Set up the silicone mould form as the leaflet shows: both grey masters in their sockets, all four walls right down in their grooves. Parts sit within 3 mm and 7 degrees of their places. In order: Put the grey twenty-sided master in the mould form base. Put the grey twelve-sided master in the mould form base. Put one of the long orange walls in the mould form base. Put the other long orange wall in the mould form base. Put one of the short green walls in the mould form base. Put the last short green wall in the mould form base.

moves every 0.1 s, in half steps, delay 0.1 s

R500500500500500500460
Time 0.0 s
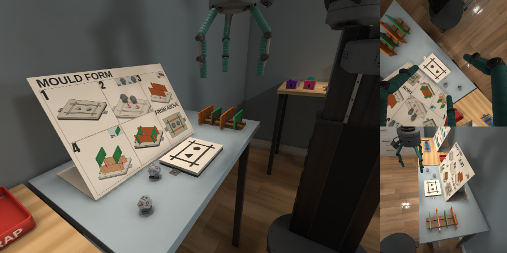C522 R525516364501600500585500447128e570404367

R485512494500496500460
R457528485500490500460
R434542478500486500460
R422552475500482500460
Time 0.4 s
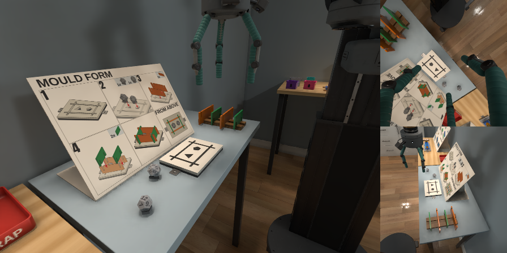C522 R517521361501600500588499452109e560408366

R419556472500480502460
R419554472500482502460
R417554472498482502460
R415556470498480504465
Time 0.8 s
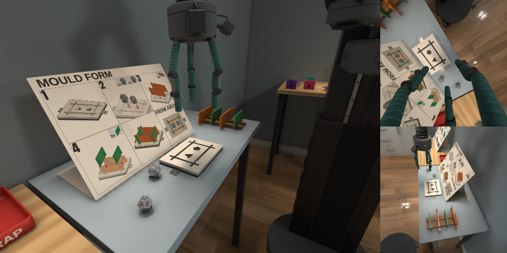C522 R499533355502600500594498465072e543422362

R419558472500480504500
R422562475500480504500
R428568475500480504500
R438576480500482504500
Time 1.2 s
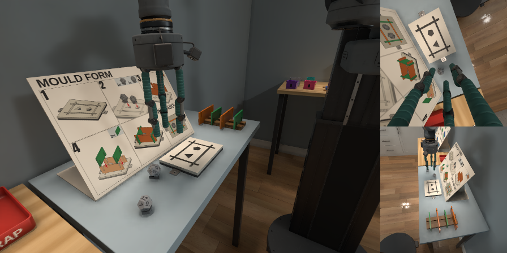C522 R483547350502600501598498480046e530441358

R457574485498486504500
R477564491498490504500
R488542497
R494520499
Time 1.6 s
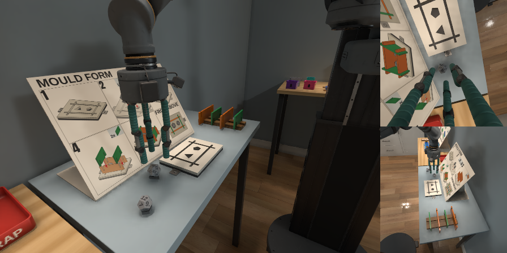C522 R477560347502600500599498487046e526456356

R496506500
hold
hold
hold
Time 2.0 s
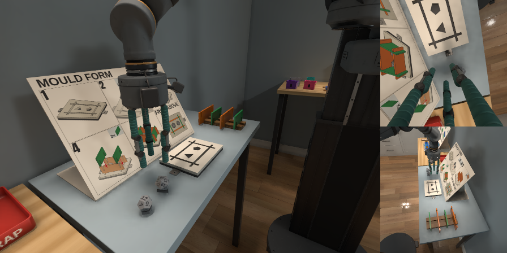C522 R476561347501600500599499487046e525456357

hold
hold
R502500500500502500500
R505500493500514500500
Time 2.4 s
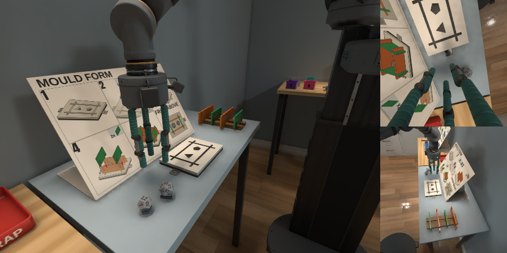C522 R477561347501600500599499486046e526456357

R508500483500528500500
R513500479500534500500
R513500479500536500500
R512498481500536500500
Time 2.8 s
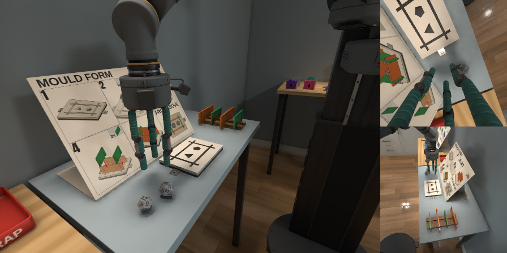C522 R479561343500600500593500463046e527454353

R513498479500534500500
R511500479500534500500
R511500479500534498500
R512498481500534498500
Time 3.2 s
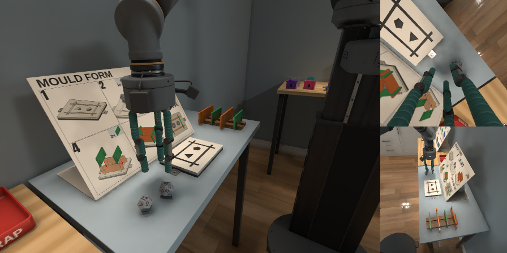C522 R481561339501600500580499440046e528453350

R512498481500534500500
R512498481500534500500
R513500479500534500500
R511500479500534500500
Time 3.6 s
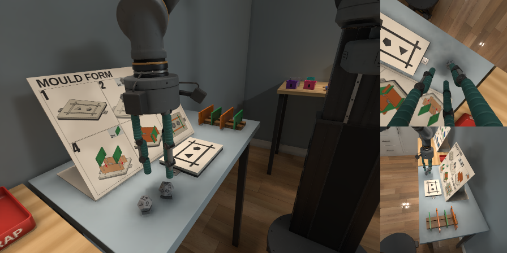C522 R484561334500600500559500419047e529451346

R511500479500534500500
R510498481500534500500
R510500481500532500500
R507502489500520500500
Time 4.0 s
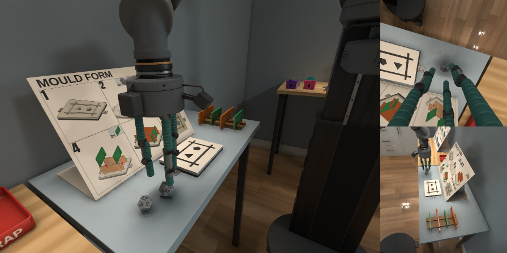C522 R486561330500600500540500408046e531450343

R502506496
R500504500
hold
hold
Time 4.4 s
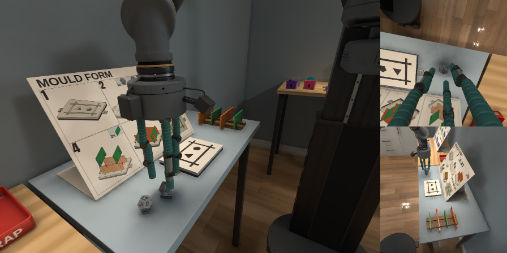C522 R487561330500600500537500407046e531450342

R498524500
R496548502
R498554502
R498540500500500500500
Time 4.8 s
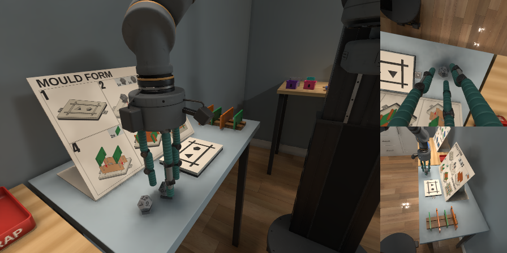C522 R486569330501600500537500407046e529457342

R500520500
R500506500
hold
hold
R500500500500500500475
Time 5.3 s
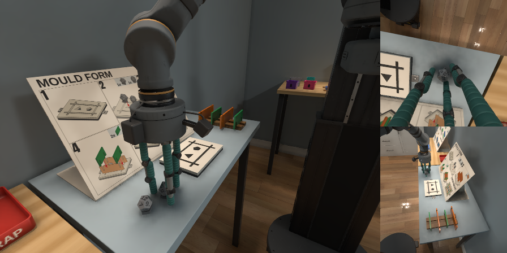C522 R486572330501600500537500407046e529459342

hold
hold
hold
hold
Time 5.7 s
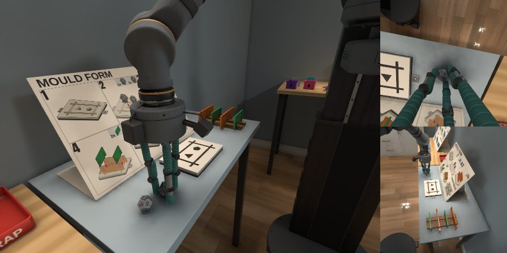C522 R486572330501600500537500407031e529459342

hold
hold
hold
hold
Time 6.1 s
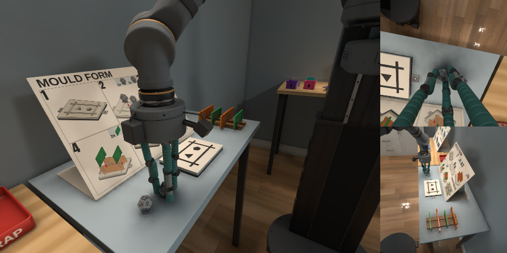C522 R486572330501600500537500407030e529459342

hold
R500474504500512500500
R503452510500524500500
R511454527500532500500
R517472546500536498500
